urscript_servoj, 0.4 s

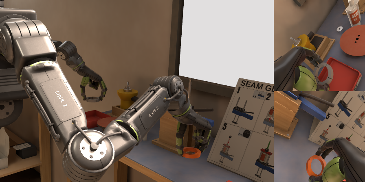R joints 6 48 1 114 38 -78 23, 456 -384 83, 0 -1 -100, 99 -11 0, 50, tips 15 11 125, 24 76 125, 5 77 125, -10 43 56, -22 42 51. L joints 67 60 -80 127 46 -62 51, 432 170 113, 1 0 -100, -92 39 -1, 51, tips 15 -14 124, 24 -80 125, 7 -80 125, -10 -42 56, -22 -42 51. Torso joints 431. Base. Camera -193 -981 465, 58 78 -24, 81 -59 4
servoj([0.0989, 0.8389, 0.0224, 1.9829, 0.6553, -1.3548, 0.4003]) # right
rq_move(122) # right
set_thumb([0.015, 0.011, 0.125]) # right
set_index([0.024, 0.076, 0.125]) # right
set_middle([0.005, 0.077, 0.125]) # right
set_ring([-0.010, 0.043, 0.056]) # right
set_little([-0.022, 0.042, 0.051]) # right
servoj([1.1615, 1.0475, -1.4043, 2.2107, 0.8046, -1.0856, 0.8844]) # left
rq_move(120) # left
set_thumb([0.015, -0.014, 0.124]) # left
set_index([0.024, -0.080, 0.125]) # left
set_middle([0.007, -0.080, 0.125]) # left
set_ring([-0.010, -0.042, 0.056]) # left
set_little([-0.022, -0.042, 0.051]) # left
set_torso([0.431])
set_base([0.000, 0.000, 0.0000])

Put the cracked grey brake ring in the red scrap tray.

servoj([0.0982, 0.8389, 0.0228, 1.9839, 0.6548, -1.3550, 0.4007]) # right
rq_move(162) # right
set_thumb([0.015, 0.026, 0.124]) # right
set_index([0.023, 0.069, 0.125]) # right
set_middle([0.005, 0.071, 0.123]) # right
set_ring([-0.011, 0.043, 0.055]) # right
servoj([1.1078, 1.0479, -1.4763, 2.1675, 0.7240, -0.9722, 0.8566]) # left
rq_move(159) # left
set_thumb([0.016, -0.026, 0.123]) # left
set_index([0.023, -0.075, 0.125]) # left
set_middle([0.006, -0.073, 0.124]) # left
set_ring([-0.011, -0.042, 0.056]) # left
